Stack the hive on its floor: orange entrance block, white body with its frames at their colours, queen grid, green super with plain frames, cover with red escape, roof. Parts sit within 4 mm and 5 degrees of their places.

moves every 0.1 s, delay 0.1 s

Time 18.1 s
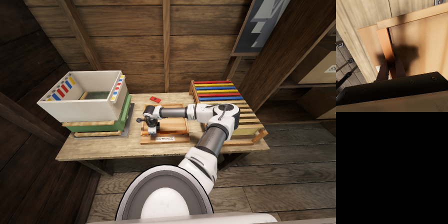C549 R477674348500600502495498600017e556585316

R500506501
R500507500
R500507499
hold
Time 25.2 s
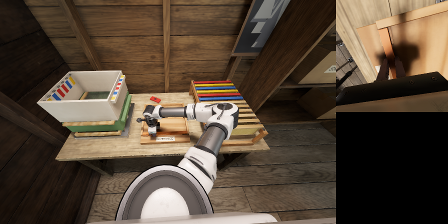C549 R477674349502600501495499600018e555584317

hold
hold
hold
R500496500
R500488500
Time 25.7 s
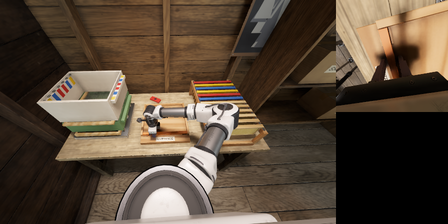C549 R477675349501600501496499600034e555585317

R500478500
R500471500
R500471500e503486498
R500476500e503489498
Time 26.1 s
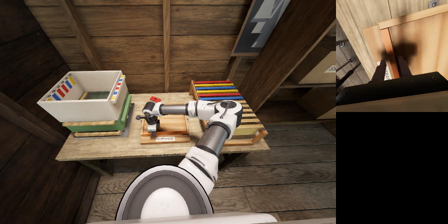C549 R477667349501600501496499600034e556580316

R500485500e501494499
R500493500
hold
hold
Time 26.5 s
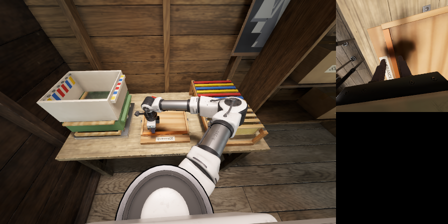C549 R477659349501600501496499600034e557577315

hold
B502498500
B508492500
B517483499
B526474499
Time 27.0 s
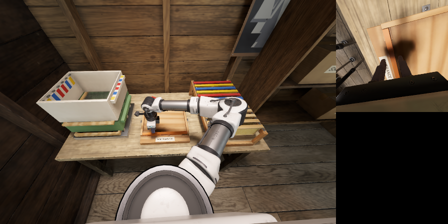C549 R477659349501600501496499600034e558577316

B533467499
B537463499
B538462498
B536463498
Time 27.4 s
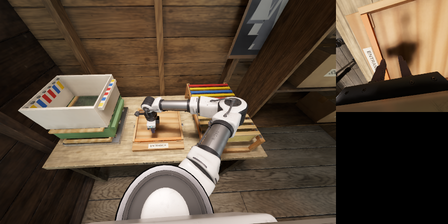C549 R477659349501600501496499600034e557577316

B532467498
B527474499
B519482499
B509491500
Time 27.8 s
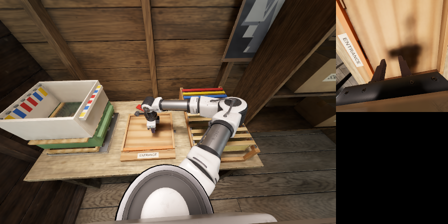C549 R477659349501600501496500600034e557577315

hold
hold
hold
hold
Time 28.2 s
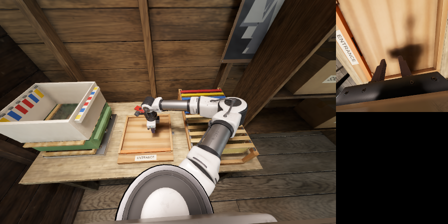C549 R477659349501600501496499600034e557577316

hold
hold
R493500511500503502500
R486500524500506503509
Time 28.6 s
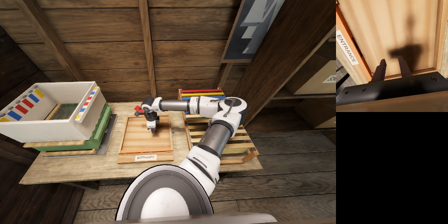C549 R477659349501600501496499600034e557577316

R478500537500510505500
R474499545500512506517
R472499548501512507500
R471499549501512507525
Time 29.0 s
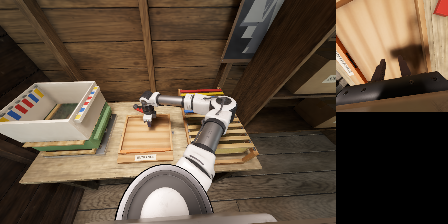C549 R469659363495600501508499600035e550580321

R471499549502513507500
R471498550502513507506
R471499550502513507500
R471499550503513507500
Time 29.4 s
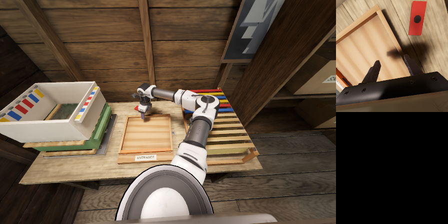C549 R457658383486599505526499597066e538584328

R472500550504513506500
R474503548503512506500
R478513540503510505500
R483523531503508504500
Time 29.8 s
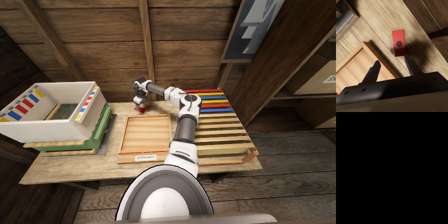C549 R446658404478597512543499590066e522588334

R490528519502505502500
R495526509
R499517503
hold
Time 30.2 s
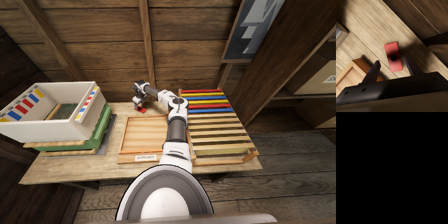C549 R441668413476596515549499587066e511594335

hold
hold
R500509501
R500519502
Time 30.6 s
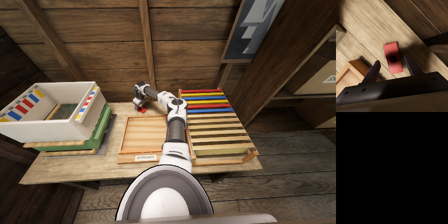C549 R441669413476596516549498587066e511595335

R500523501500499500500
R500520501
R500512500
hold
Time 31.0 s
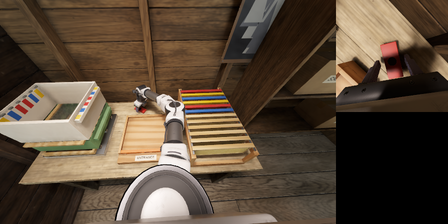C549 R441677414476596516549498587066e508599334

hold
R500500500500500500460
R500500500500500500460
R500500500500500500460
hold
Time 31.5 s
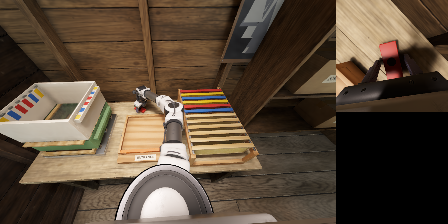C549 R441678414476596516549498587066e507600334

R500500500500500500460
R500500500500500500460
R500500500500500500490
R500500500500500500490
R500500500500500500490
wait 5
R500486500
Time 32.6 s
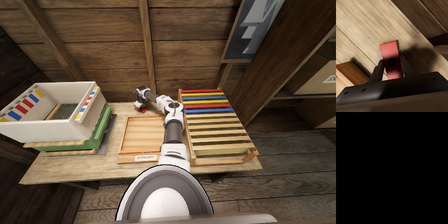C549 R441678414476596516549498587043e507600334

R500470500
R500454500
R500446500
R500441499
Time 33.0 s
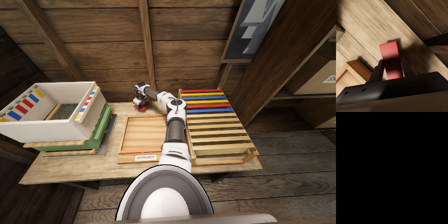C549 R441668414476596516549498587043e511594335

R499442497
R498442493500499500500
R496443489500498500500
R495445483500497500500
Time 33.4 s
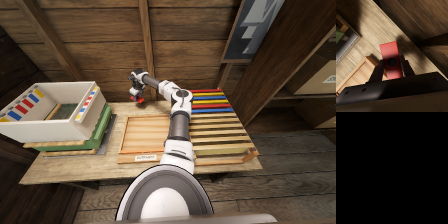C549 R440644412476596516549498587043e515582336

R493448478500497500500e513477496
R491450472500496500500
R490454467499496500500
R488458462499495500500
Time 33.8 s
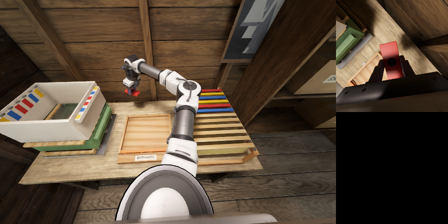C549 R437622403475596516545497589043e520571334

R486463458499494500500
R484468454500493500500
R484473451500493500500
R483476449499493500500
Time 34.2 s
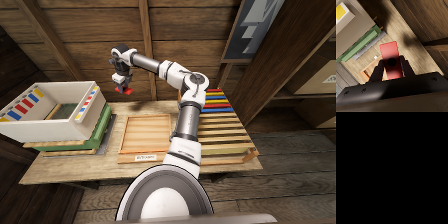C549 R432606386474596513538498593043e524562332

R483479448499493500500
R483481447499493500500
R483481447500493500500
R483481447500493500500
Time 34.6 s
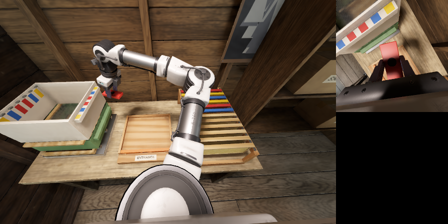C549 R424597364473596510528498596043e526556331

R483480447499493500500
R483481447499493500500
R482481448500492500500
R482482447500492500500
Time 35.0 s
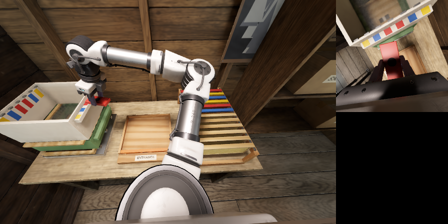C549 R417589342472596507519498598043e523549330

R483483447499493500500e481489501
R483488446499493500500
R482495445499492500500
R482508446500493500500e474496503
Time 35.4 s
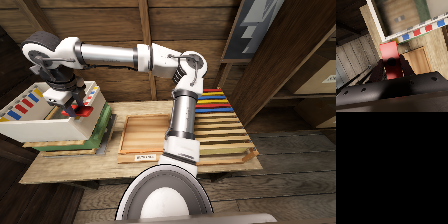C549 R410583320472596504508498600043e515544330

R484519450500493500500e470514509
R487534460500494501500e473523510
R489545470499496501500e479523508
R493552480499498500500e486521507
